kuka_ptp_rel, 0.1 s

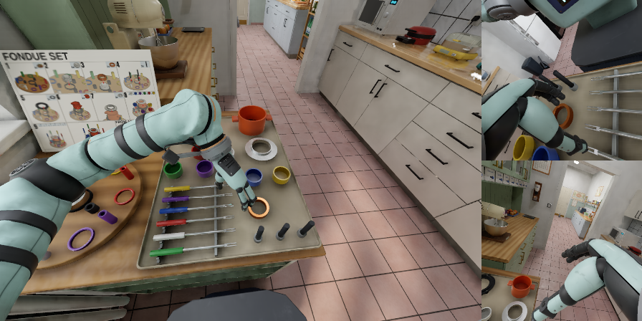R joints 141 89 -54 107 141 -122 125, 398 -223 497, 35 41 -84, 92 -33 22, 81, tips 13 -10 103, 18 89 104, 3 90 105. L joints 84 35 -52 104 140 -102 -17, 385 -20 77, 0 2 -100, 69 73 1, 68, tips 13 1 104, 21 -79 105, 5 -79 105. Torso joints 166. Base. Head -6 36. Camera 198 -11 425, 64 -9 -76, -11 -99 2

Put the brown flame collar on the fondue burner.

L: PTP_REL {A1 0.72, A2 -4.10, A3 -1.20, A4 -3.69, A5 -0.28, A6 -0.86, A7 -2.51}
L: GRIP(67.5)
